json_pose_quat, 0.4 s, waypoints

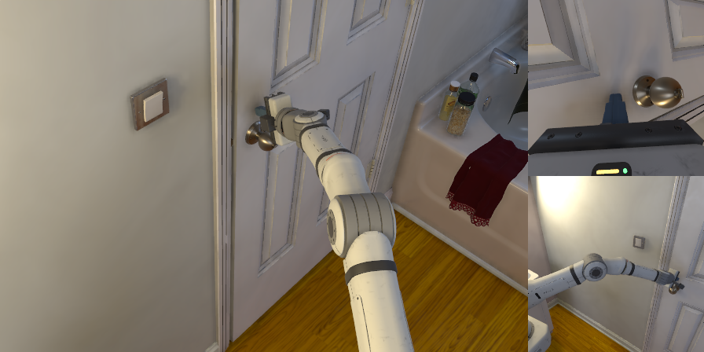R 728 -633 1068, 81 -39 -43, -38 19 -90, 0. Camera 121 337 2016, 36 -60 -72, -83 -56 5
{"arm": {"position": [0.728, -0.633, 1.068], "rotation": [0.286, -0.449, 0.716, -0.451], "gripper": 0.000}}

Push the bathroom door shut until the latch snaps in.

{"arm": {"position": [0.747, -0.636, 1.068], "rotation": [0.287, -0.449, 0.716, -0.452]}}
